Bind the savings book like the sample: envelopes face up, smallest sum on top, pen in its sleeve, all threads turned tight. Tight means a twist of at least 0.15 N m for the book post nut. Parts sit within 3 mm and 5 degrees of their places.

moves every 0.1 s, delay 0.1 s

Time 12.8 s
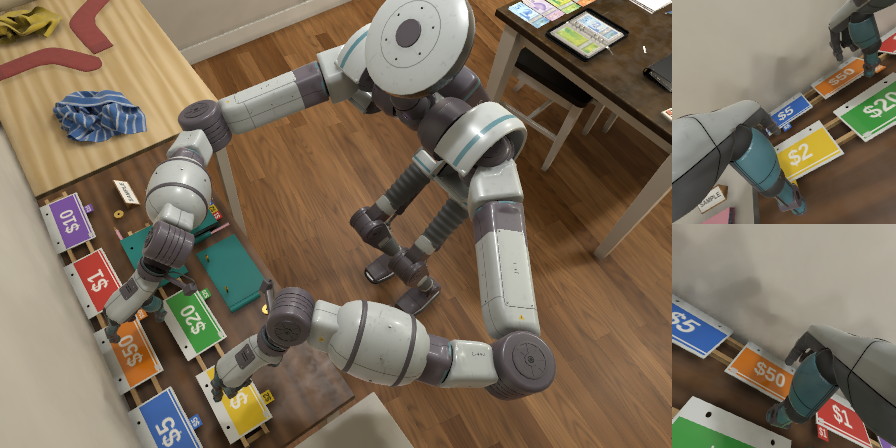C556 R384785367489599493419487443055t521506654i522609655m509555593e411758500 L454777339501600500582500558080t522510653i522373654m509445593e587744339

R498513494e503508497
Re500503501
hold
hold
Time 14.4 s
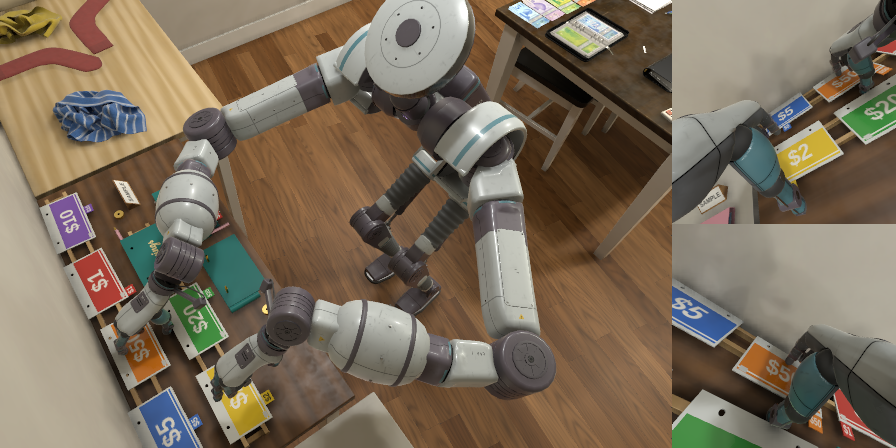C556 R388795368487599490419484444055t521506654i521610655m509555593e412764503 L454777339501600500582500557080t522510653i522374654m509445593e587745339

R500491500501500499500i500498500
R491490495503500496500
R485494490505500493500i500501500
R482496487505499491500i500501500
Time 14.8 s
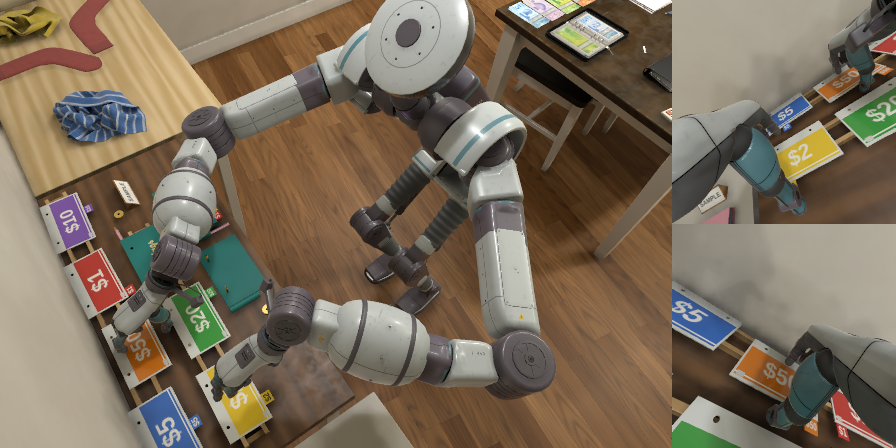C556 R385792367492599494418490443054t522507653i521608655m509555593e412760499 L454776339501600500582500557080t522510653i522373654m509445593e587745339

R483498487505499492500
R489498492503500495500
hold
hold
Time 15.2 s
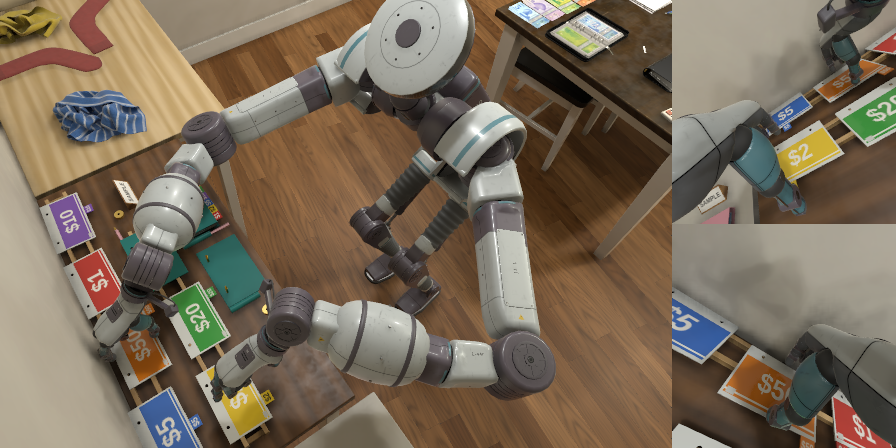C556 R381791363500600499418499442055t522507653i521609655m509555593e414757493 L454777339501600500582500557080t522510653i522373654m509445593e587745339

hold
hold
R500501500t500498500i500502500
Rt500494500i500506500
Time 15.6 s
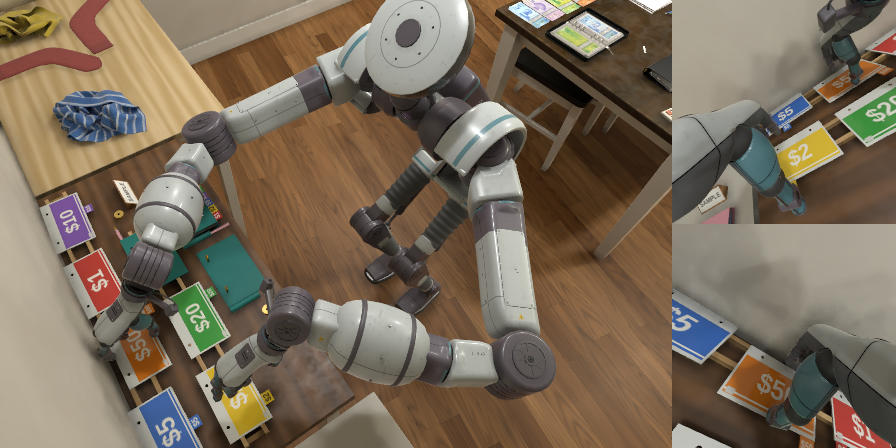C556 R381791364499600499418499442055t522506653i521610655m509555593e414757493 L454777339501600500582500557080t522510653i522373654m509445593e587745339

R500501501t500491501i500509500
R500501501500499500500t500489500i500510500
Rt500493500i500507500
hold
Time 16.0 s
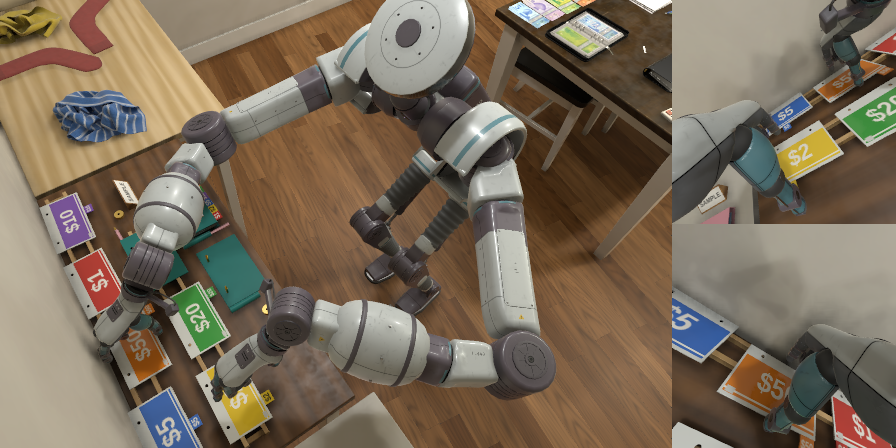C556 R381792364499600499419499442072t522495653i521621655m509555593e414758494 L454777339501600500582500557080t522510653i522373654m509445593e587745339

R500501500
R500502501
R500505501
R500509500
R500511500e500502501
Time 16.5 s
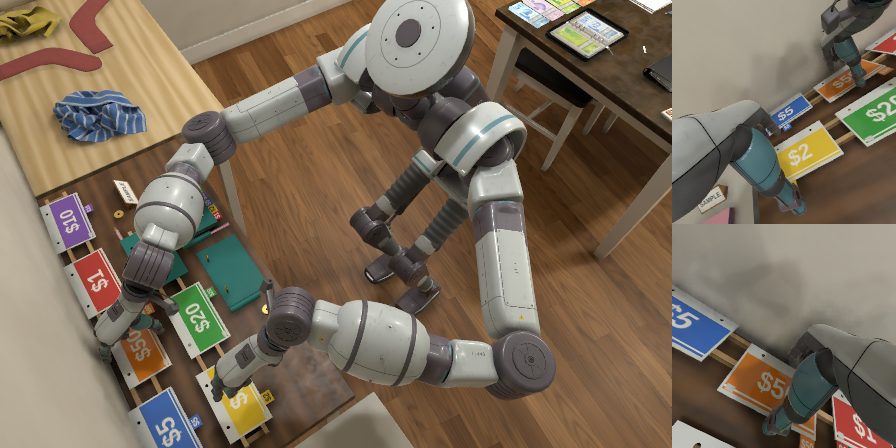C556 R381793364499600499419499442074t521494653i521622655m509555593e414759494 L454777339501600500582500557080t522510653i522373654m509445593e587745339

R500511500
R500506500
hold
hold
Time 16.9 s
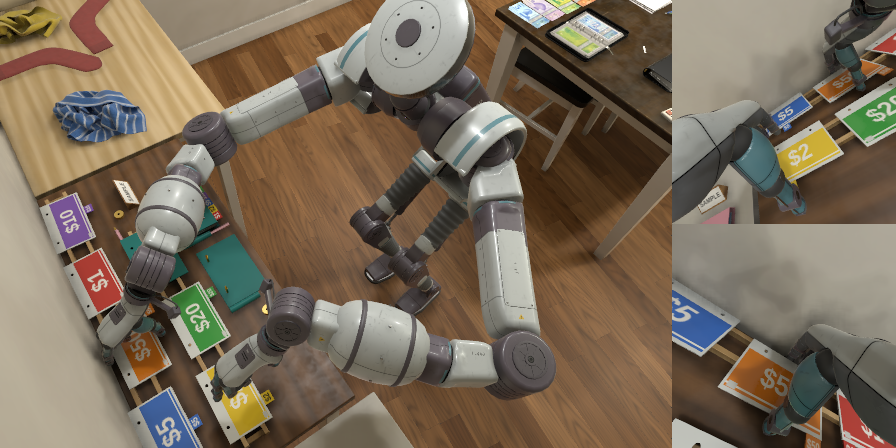C556 R381796364499600499419499442074t521494653i521622655m509555593e414759494 L454777339501600500582500557080t522510653i522374654m509445593e587745339

hold
Rt500505500i500497500
Rt500506500i500495500
Rt500506500
Rt500503501
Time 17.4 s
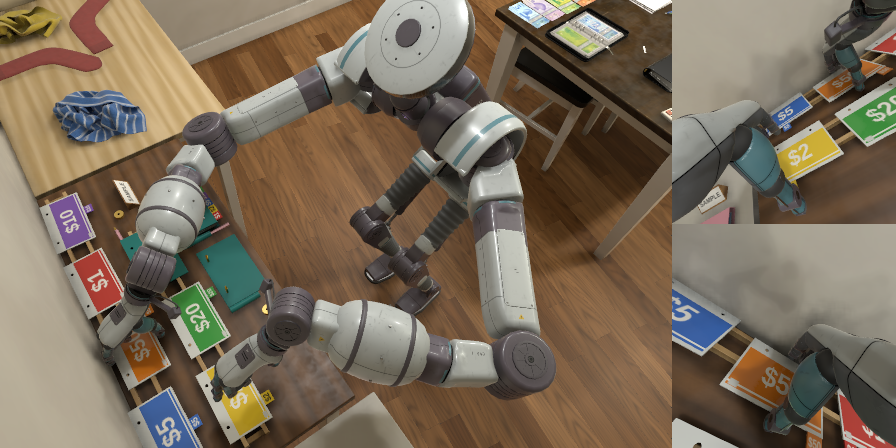C556 R381796364499600499419499442069t522498653i521619654m509555593e414759494 L454777339501600500582500557080t522510653i522374654m509445593e587745339

Rt500509502i501492502m500500497
Rt500515502i501486503m500499496
Rt500517501i501484502m500499496
Rt500515501m500500496
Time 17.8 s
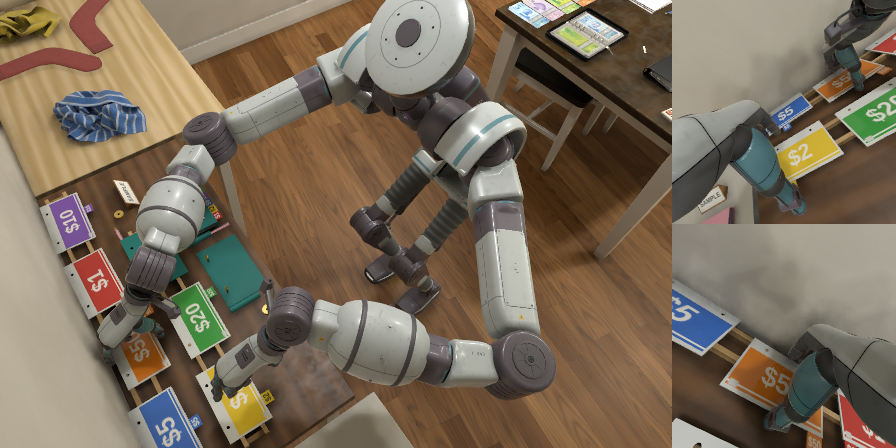C556 R381796364499600499419499442066t522499654i522618655m509554589e414759494 L454777339501600500582500557080t522510653i522373654m509445593e587745339

Rm500500496
Rm500500496
R500495500m500500496
R500486501
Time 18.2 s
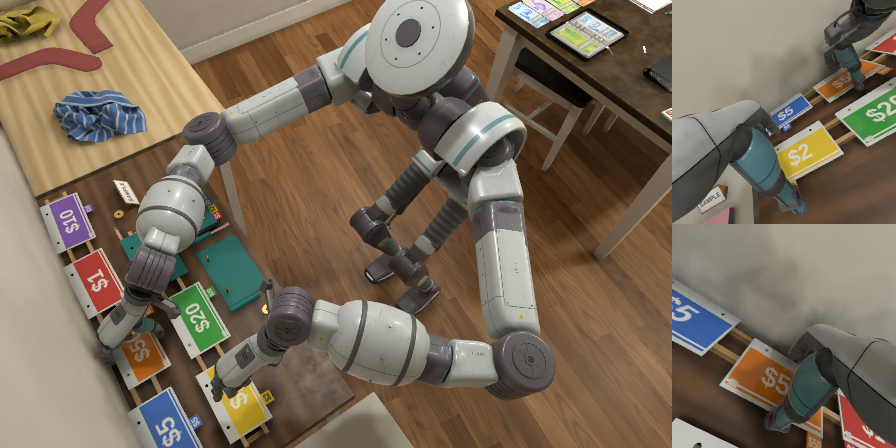C556 R381796364499600499419499442066t521499654i522618655m509554584e414759494 L454777339501600500582500557080t522510653i522374654m509445593e587745339

R504476504m500500496
R511471511
R520475521t501516501m500501497e491492519
R530485532501500500500e490500530
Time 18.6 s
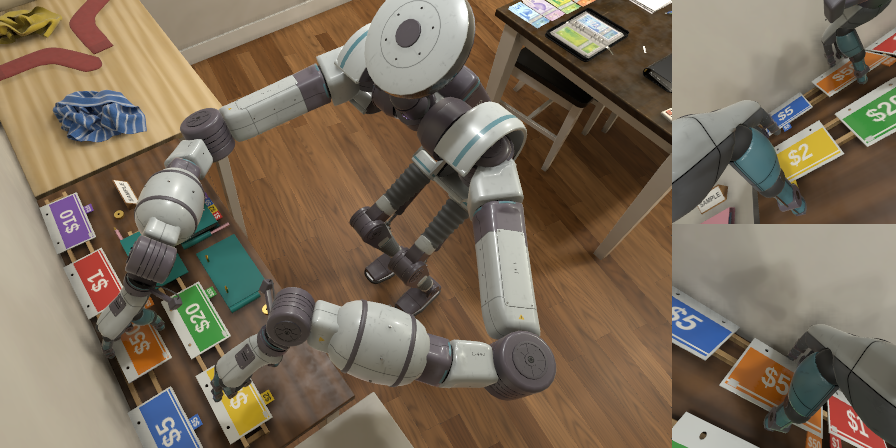C556 R385786368499600498419498442066t522499654i522618655m509554580e412756498 L454777339501600500582500557080t522510653i522374654m509445593e587745339

R536496540e490506536
R539501543e491509538
R539501543e492508537
R540501542e494508534
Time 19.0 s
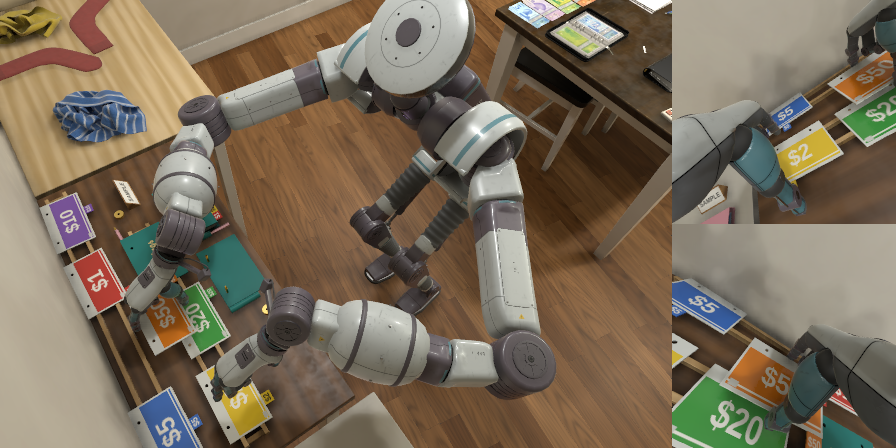C556 R400785385498600498419498442067t522499654i522618655m509555579e407759513 L454777339501600500582500557080t522510653i522373654m509445593e587745339

R539500542e496507532
R539500542e497506530
R539500543e497505529
R540501543e498505527
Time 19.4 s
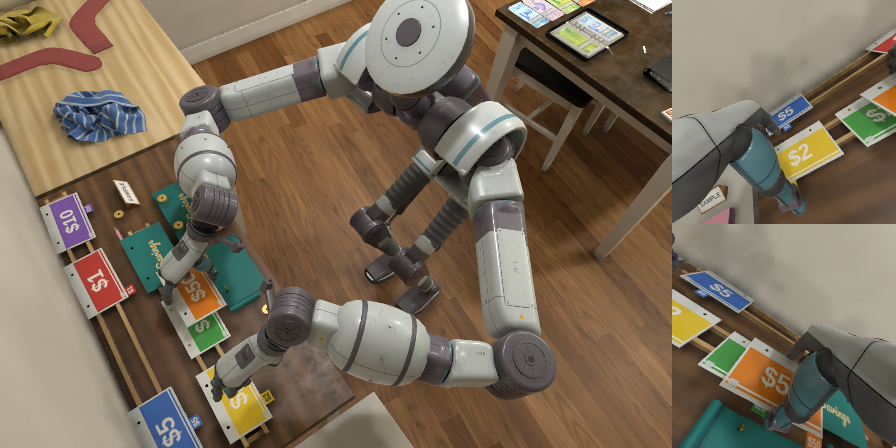C556 R415785402498600498419498442067t522499654i522618655m509555579e406762525 L454777339501600500582500557080t522510653i522373654m509445593e587744339

R538502541e499504525
R536501537e500503521
R528505530e500504517
R518512519
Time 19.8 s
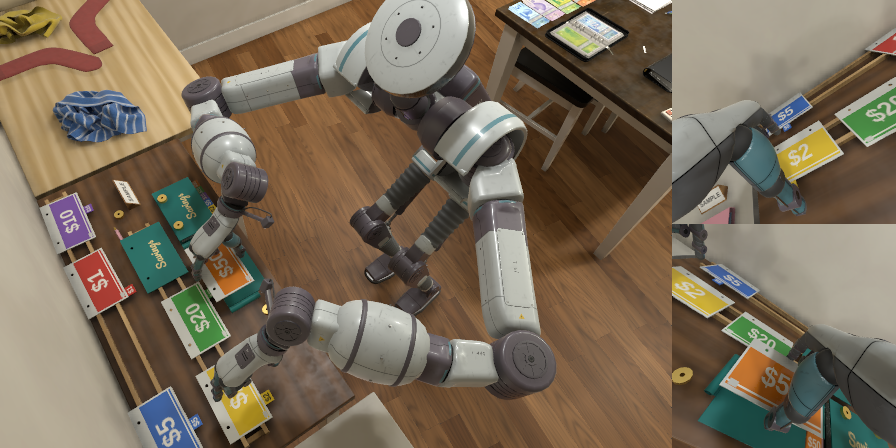C556 R429785417498600498419498442067t522499654i522618655m509555579e405763535 L454777339501600500582500557080t522510653i522373654m509445593e587744339

R508514509
hold
R500502500
hold
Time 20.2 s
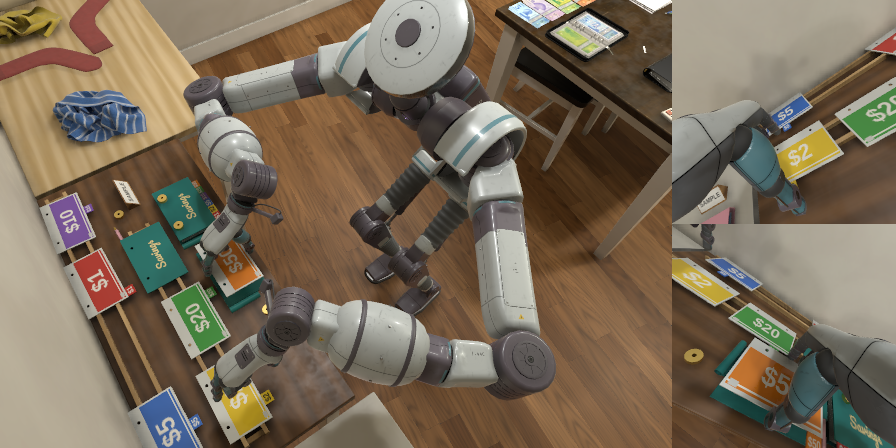C556 R431789419499600499419499442067t522499654i522618655m509555579e406765536 L454777339501600500582500557080t522510653i522374654m509445593e587745339

hold
R500504501500501500500
R501507501
R501508501501501500500
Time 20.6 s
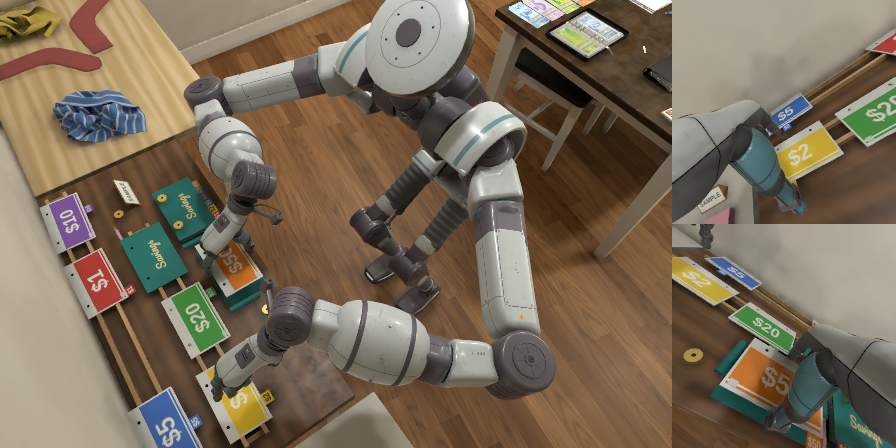C556 R431790420499600499418499442067t522499654i522618655m509555579e406766537 L454777339501600500582500557080t522510653i522374654m509445593e587745339

R500505500
R500504500
R500504500
R500505500
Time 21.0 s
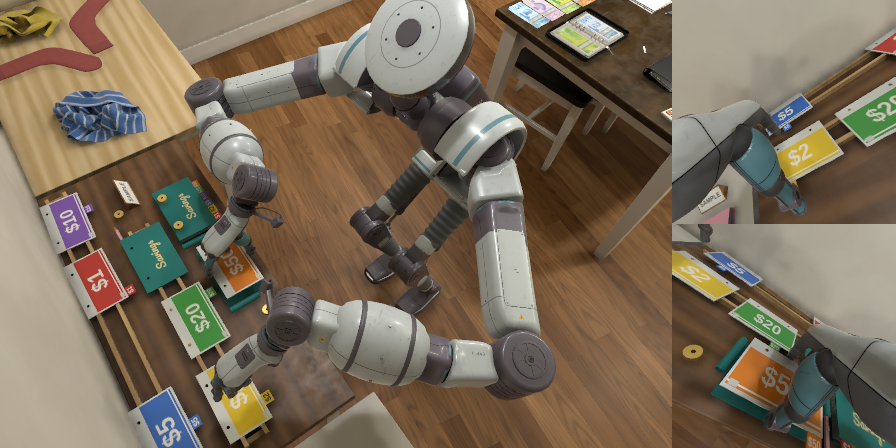C556 R431792420499600500418500443067t522499654i522618655m509555579e406767536 L454777339501600500582500557080t522510653i522373654m509445593e587745339

R499504500
R500503500
hold
hold
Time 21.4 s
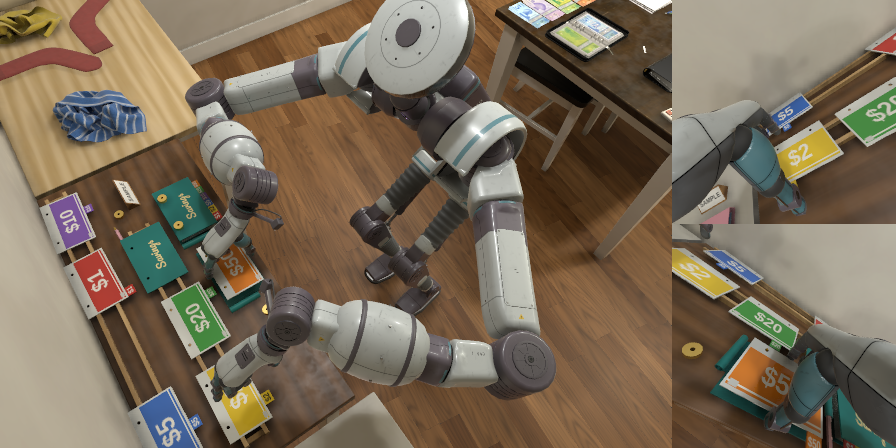C556 R431793420499600500418499443067t522499654i522618655m509555579e406768537 L454777339501600500582500557080t522510653i522373654m509445593e587745339

hold
R500503500t501508501i500492501
R500507500t501500500i500499500
R499509500t500499500i500501500
R499507500
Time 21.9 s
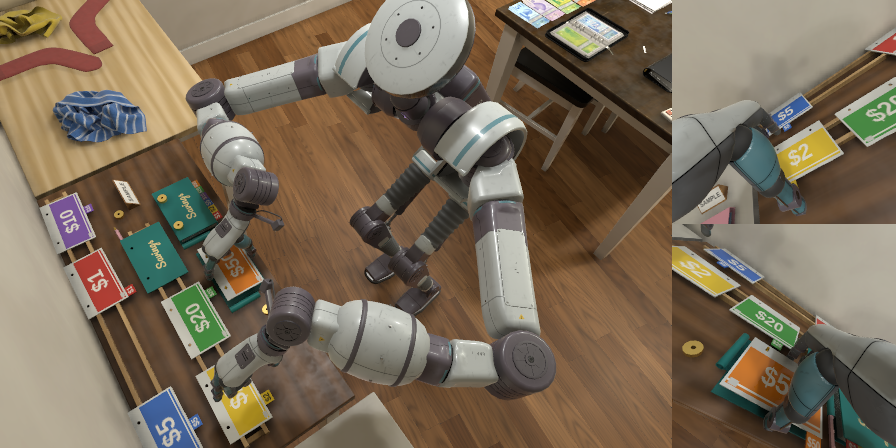C556 R431796420499600500418500443069t522498653i522619655m509555579e407769537 L454777339501600500582500557080t522510653i522373654m509445593e587745339

R499504499t499500500i500501500
R500502499t499499500 L499500501
Rt500495500i500504500m500500501 L494501507
Rt500491499i500508498m500499506 L486502516
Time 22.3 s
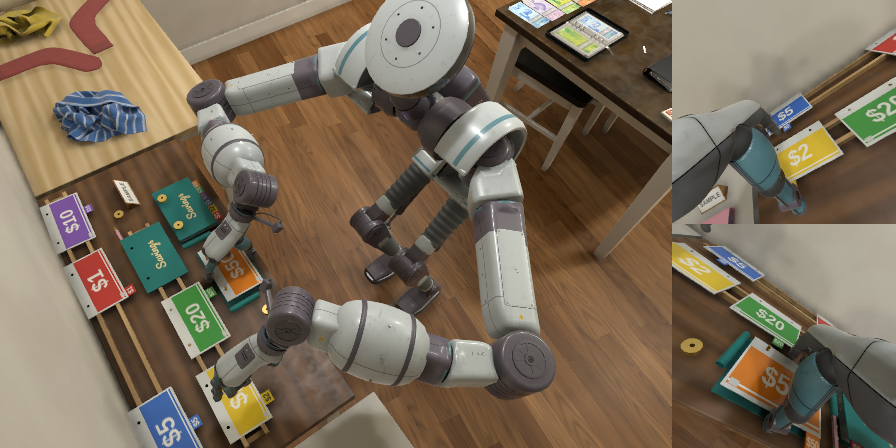C556 R431797419499600500418499443073t521495653i521622655m509555580e407770537 L453777340501600500582500558080t522510653i522373654m509445593e586745339

Rt500491498i500508498m500498509 L477503527
R499499501i500504499m500499509 L470504534
R500490501m500500507 L466505540e459503505
R499479501t500499500m500501504 L464505542e456502507
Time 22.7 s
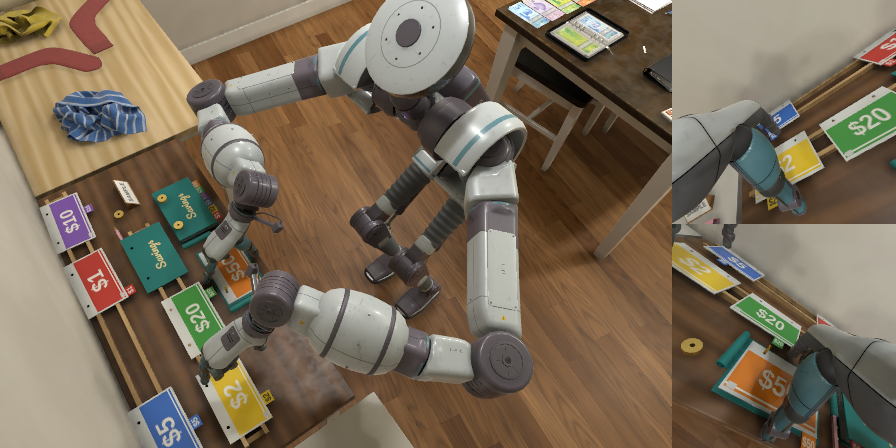C556 R430796420499600500418500443084t521487652i521629653m509554590e407769537 L442778352501600500582499557080t522510653i522373654m509445593e573747340

R493469503 L463504543e454502509
R484467507500500499500m500501501 L463505543e453504511
R467477512501500497500m500500501e495482520 L462505543e453504513
R454490517502500496500e497486530 L463506542e455504515
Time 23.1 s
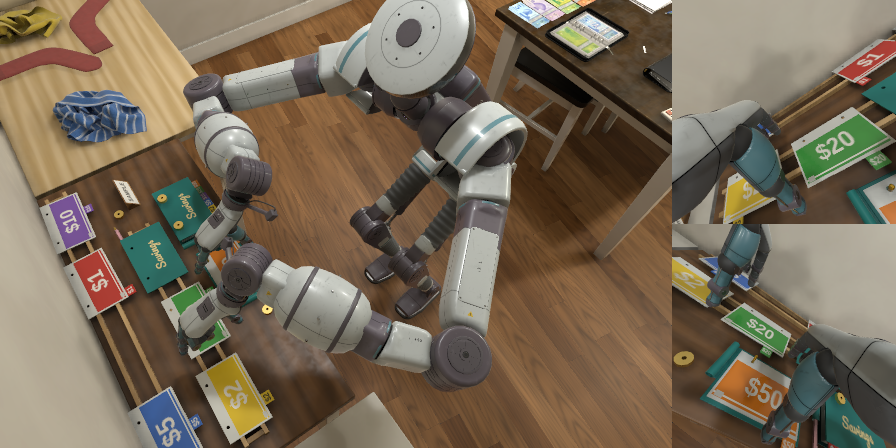C556 R424784422500600501418501442085t521486652i521630653m509554592e405762540 L426780369501600500582499558080t522510653i522374654m509445593e554748344

R445499520502501496500e500490534 L469515536e463508515
R445501521502501497500e501494532 L476524528e473512513
R446501520502501497500e501494529 L486526517
R447500519502500497500e501494525 L492521509
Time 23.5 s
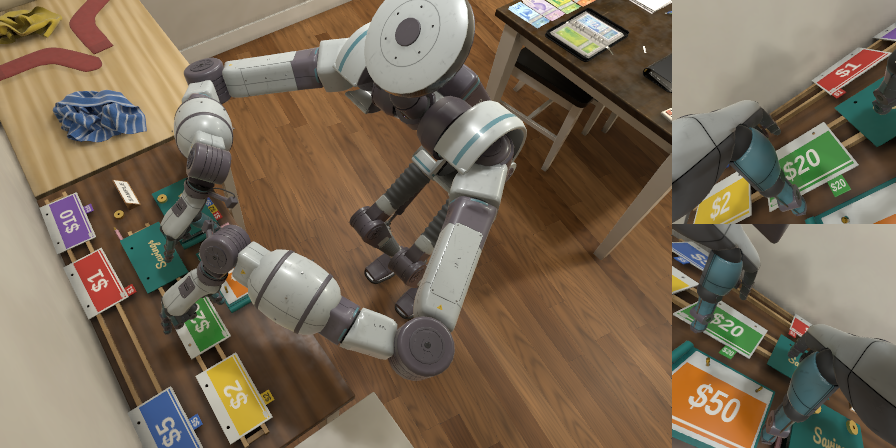C556 R400784430506600505418508444085t521486652i521630653m509554593e404759552 L415789381501600499582499558080t522510653i522374654m509445593e541752349

R446500520501501497500e502493522 L497512503
R446500520501501497500
R445501521502501497500
R446500520502500497500
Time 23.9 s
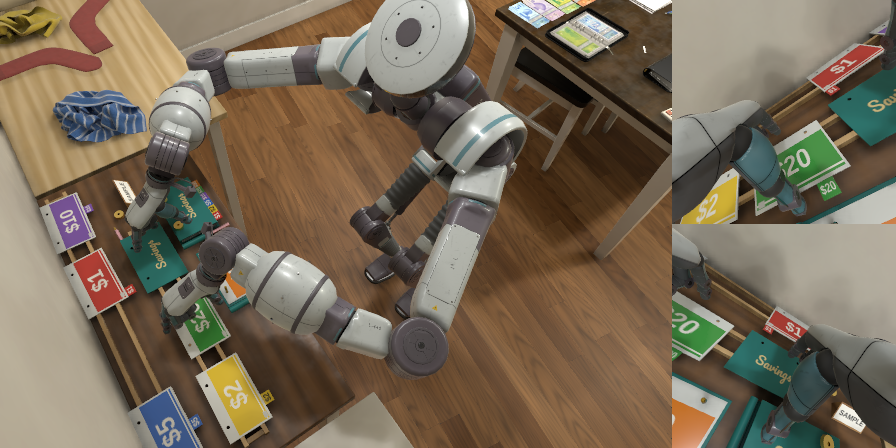C556 R381784437511599507418513444085t521486652i521630653m509554593e405757559 L415791381501600499582500558080t522510653i522374654m509445593e541753349

R446500520502500498500
R446500520502501498500e499492504
R446501520502501497500e498491500
R446500520502501497500
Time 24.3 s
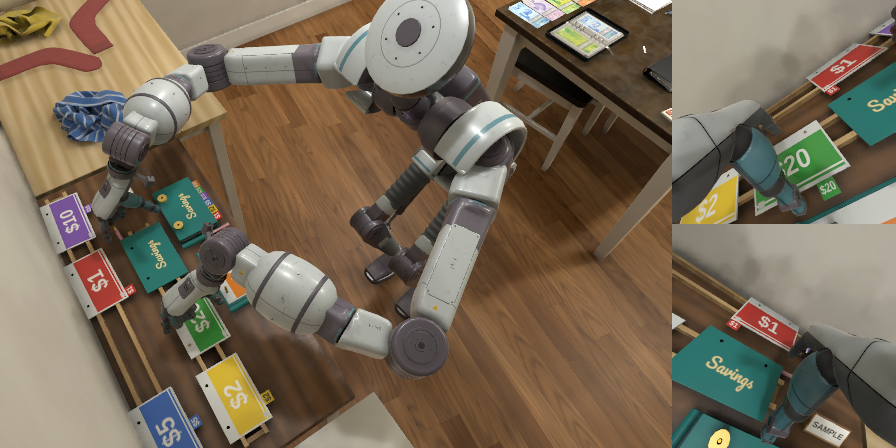C556 R359784445515598510418518445085t521486652i521630653m509554593e404754561 L415791381501600500582500558080t522510653i522374654m509445593e541753349

R446500519502500498500
R447500519502500498500
R450501518502501498500
R455502516501501498500
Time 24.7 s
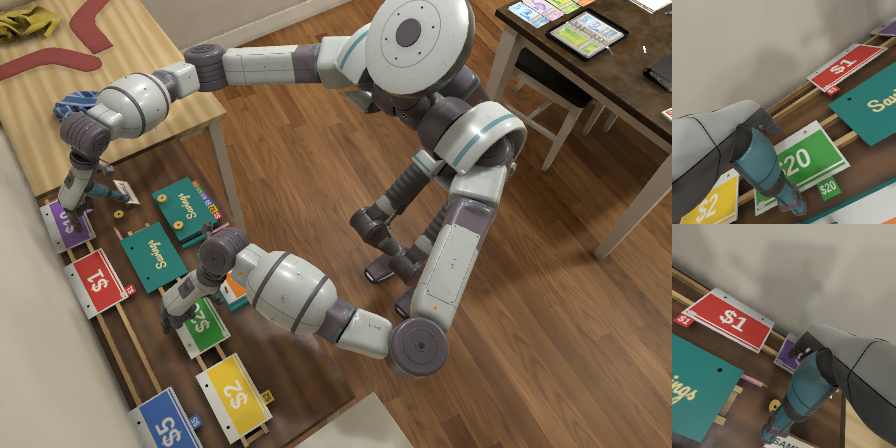C556 R338784452520597513419524446085t521486652i521630653m509554593e403752556 L415791381501600499582500558080t522510653i522374654m509445593e541753349

R466505512
R477507509e498496495
R489505504
hold
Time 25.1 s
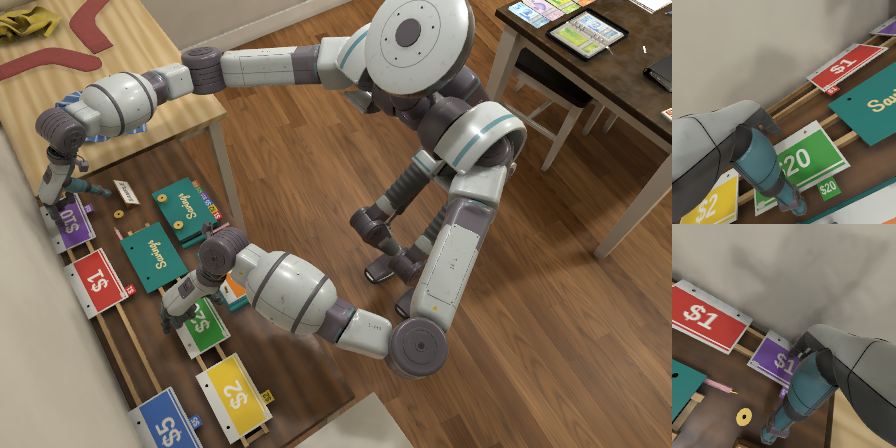C556 R327786456521597513419525447085t521486652i521630653m509554593e403750553 L415791381501600500582500558080t522510653i522374654m509445593e541753349

hold
hold
hold
hold
L500506500
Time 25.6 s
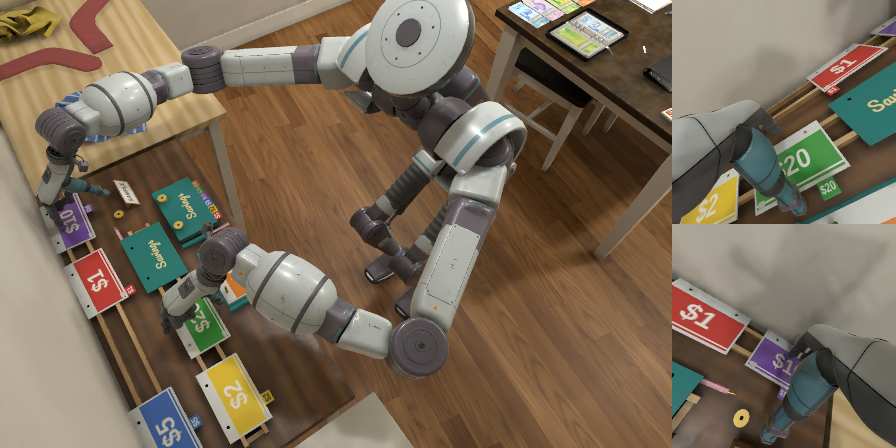C556 R327786456521597513419524447085t521486652i521630653m509554593e403750553 L415791381501600500582500558080t522510653i522374654m509445593e541753349

L500511500500501501500
L500515499
L500513499
L501508500
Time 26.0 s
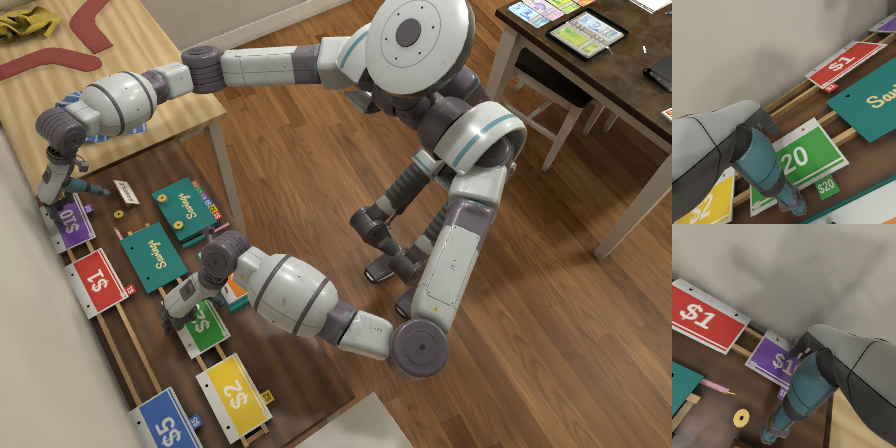C556 R327786456521597513419524447085t521486652i521630653m509554593e403750553 L415795381500600499582500557080t522510653i522374654m509445593e542756350

hold
R500500500 L500500500
hold
hold
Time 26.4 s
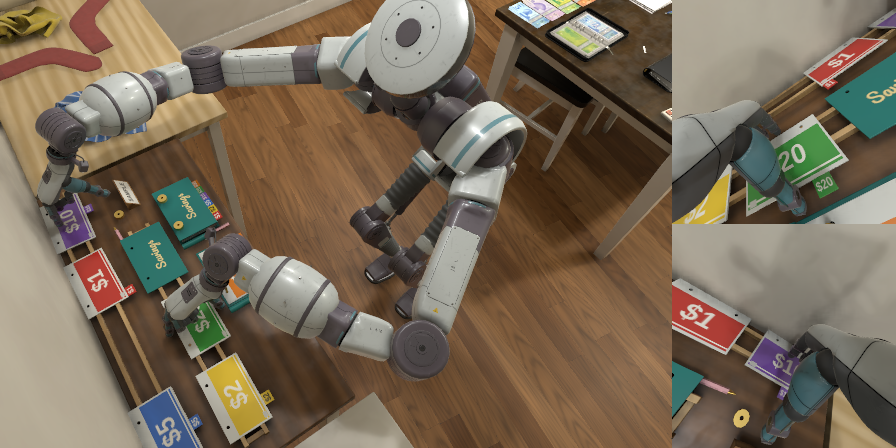C556 R327786456521597513419524447085t521486652i521630653m509554593e403750553 L415797381500600500582500557080t522510653i522374654m509445593e542757350

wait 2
R500502500501500500500t500507502i500493502 Lt500496500i500507501
R500503500t500509502i500490503 L500501500t500492500i500509501
R500504499t500505501i500494501 Lt500490500i500508500
R500504499501500499500t500503501i500496501 Lt500495500i500506500
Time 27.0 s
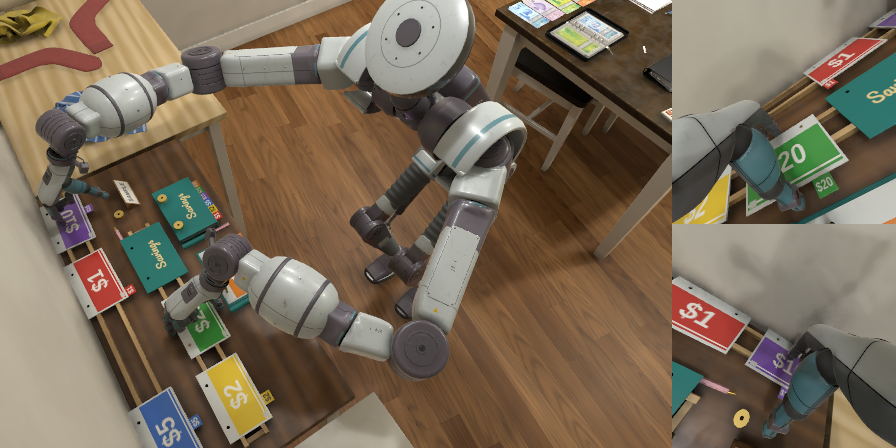C556 R327787456521597514419525447073t522494654i522621655m509554593e403751553 L415797381500600500582500557069t522503653i522381654m509445593e542757350

R500506500t500507501i500492501m500500497 Li500504501
R500507500t500501500i500501500m499500500 Lt500492502i500510502m500500497
R502506502m500500501 Lt500484502i500515502m500501496
R505504504t500496499i500506499 Lt500483502i500516502m500501496
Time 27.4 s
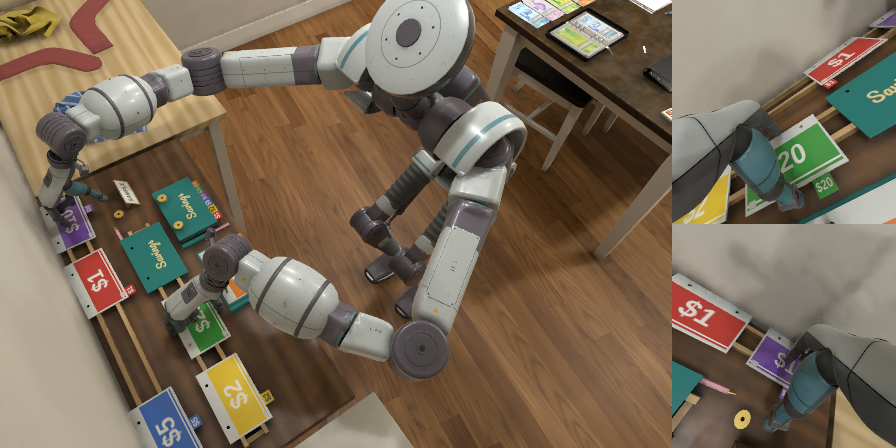C556 R327788456521597514419525447070t521496654i521619656m508554592e403751553 L415797381500600499582501557068t522503653i521383655m509446591e542757350

R508504506i500505498 Lt500482501i501516501m500500496
R509503506i500503499 L499499500m500500496
R509503506 L500491500m500500496
R507502506 L501481502m500500496
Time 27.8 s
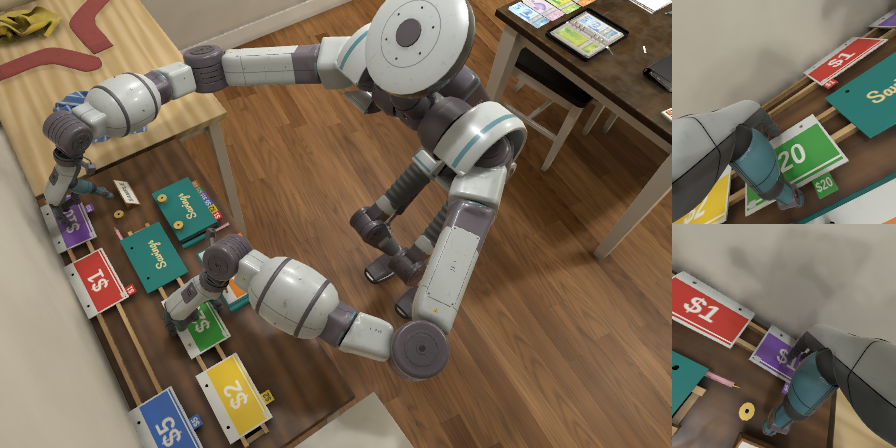C556 R330789458520597514419525447076t521494654i521627653m509554593e403752557 L415796381500600500582500557066t521502653i522383654m509446586e542756350

R505497504i500496501 L506472509e498485498
R501492501500500500500i500495502 L511471519m500500496e497484498
R492492495497500504500 L517479533e496490500
R484497491494500508500 L522492545t501484502m500499497e493499503
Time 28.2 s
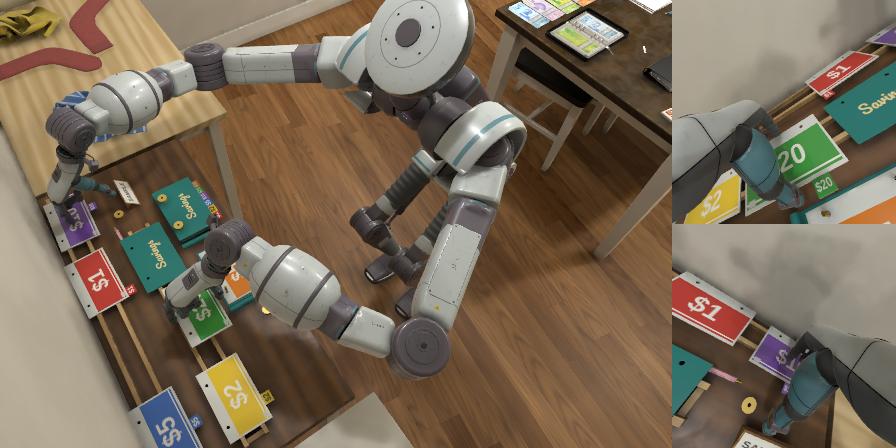C556 R331787458519597513418523447074t522494654i521623655m509554593e404752558 L419786388499600499582501557066t521501653i522383654m509446581e541751349

R477503487492500512500i500499500 L524499553e490502505
R475506486492500514500 L525502554e487503507
R480510488493500512500 L523501550e485503508
R488513492495500508500i500505499 L521502544e485504508
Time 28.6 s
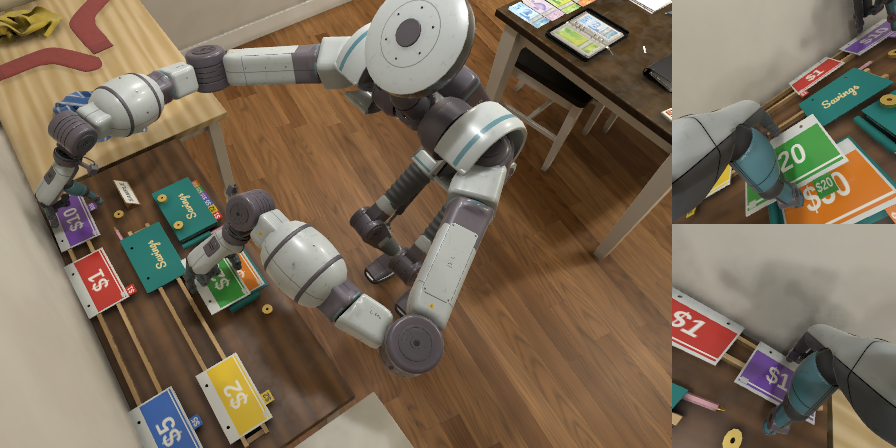C556 R321788452503600503416504445071t522494653i521618656m509554593e404755559 L428785409499600499582501557067t522502654i522383654m509445580e537752351

R495511496 L515508531e489506507
L508514518
R500501500i500501499 L503512506
hold
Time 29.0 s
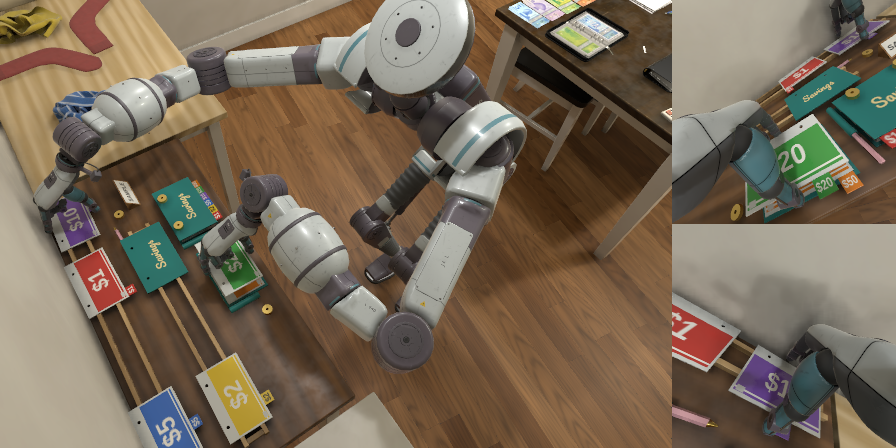C556 R320791451500600500416500445073t521494653i521621655m509554593e405757559 L432789418500600499582501557067t522502654i522383654m509445580e534755353

Ri500502499 L500500500
Ri500506498
hold
R502499502501500498500 L500502500501500499500
R507496505504500494500 L499504500502499499500
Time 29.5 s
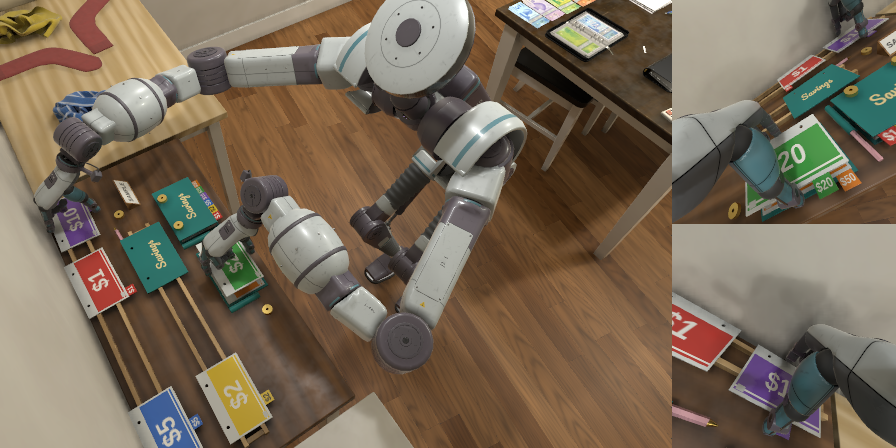C556 R320791451500600500416500445072t521494653i522618656m509554593e405757559 L432789418500600499582501557067t522502654i522383654m509445580e534756353

R511493507506500491500 L499506500502499499500
R514492508507500489500 L499505500501500499500
R513493508507500489500 L500505500
R512494508506500489500 L500504500
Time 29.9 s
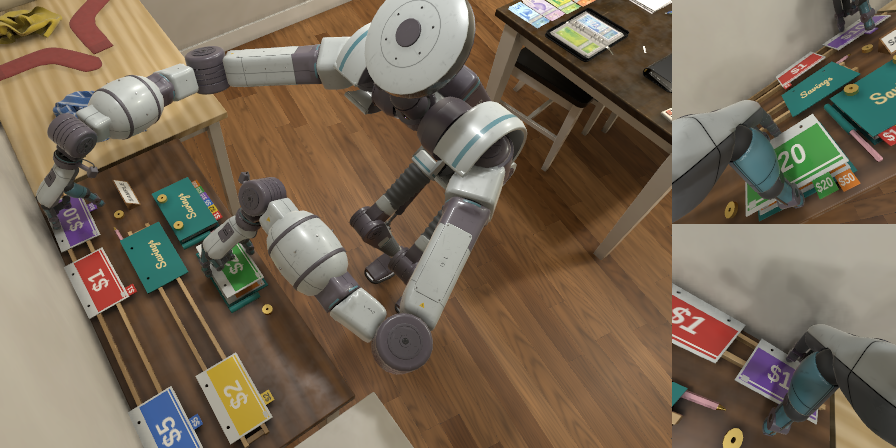C556 R325789455512599508417515446072t521494653i522619656m509554593e404753556 L431791418501600502582498557067t522502654i522383654m509445580e534757353

R509498506505500492500 L500504500
R505503503 L500504500
R502507501 L500504501
R501505501
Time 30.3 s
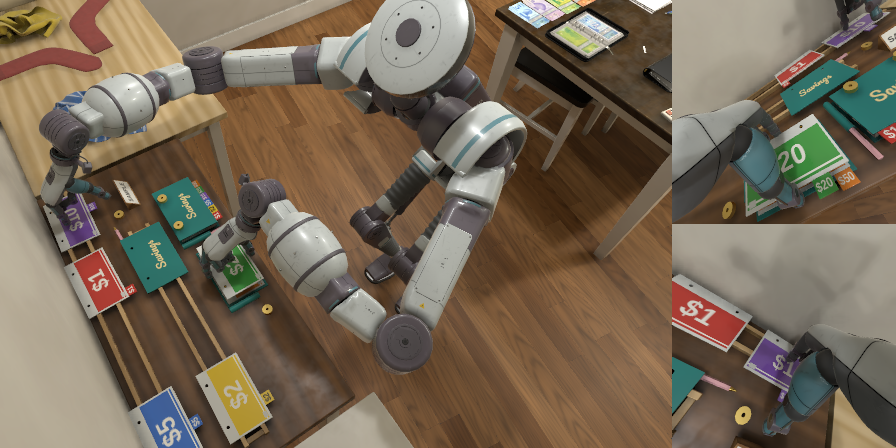C556 R328789457520597514419525447072t521494653i522619656m509554593e403753555 L432793418502600502582498557067t522502654i522383654m509445580e534758353

R503502503i500507498
R504502503i500508498
R505502504i500508497
R504502503i499506497
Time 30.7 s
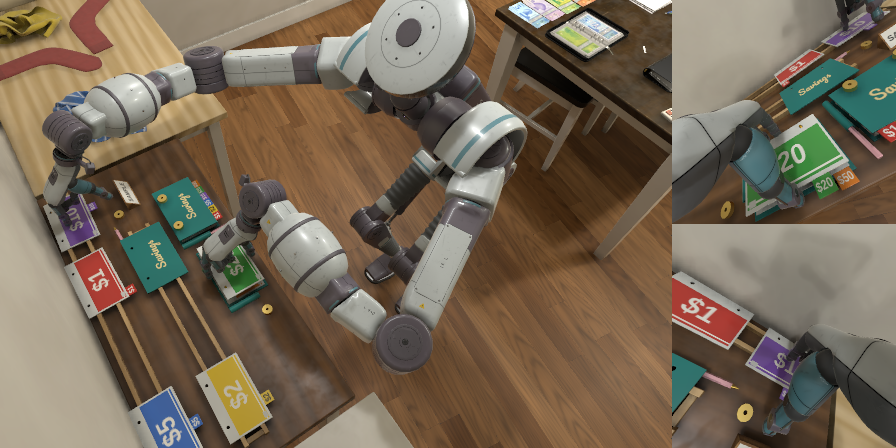C556 R329789458520597513419524447075t521494653i522624655m509554593e404753557 L432793418501600502582498557067t522502654i522383654m509445580e534758353

R503498502e500496503
R501492500i500503498e499493500
R496490498499500502500i500504497
R489494493496500506500i500502499
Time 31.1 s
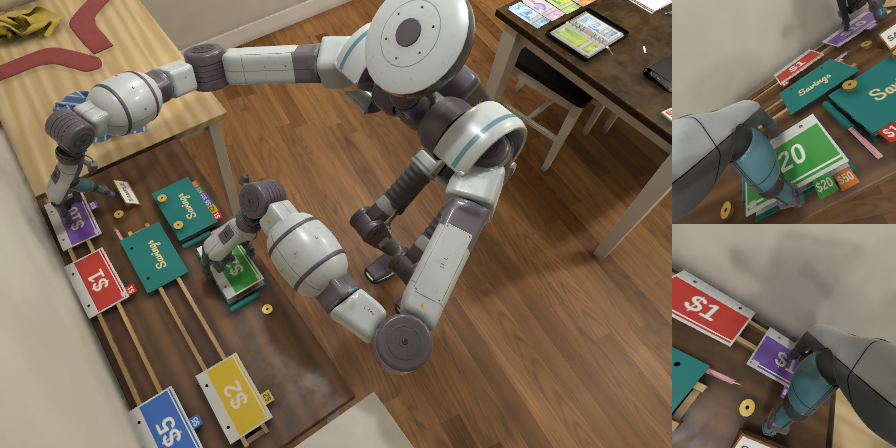C556 R330787458520597514419524447075t521494653i521624655m509554593e403751558 L431793418501600502582498557067t522502654i522383654m509445580e534758353

R481501488493500511500i500497500
R477504486491500514500
R479508487492500513500i500497501
R485512491494500509500
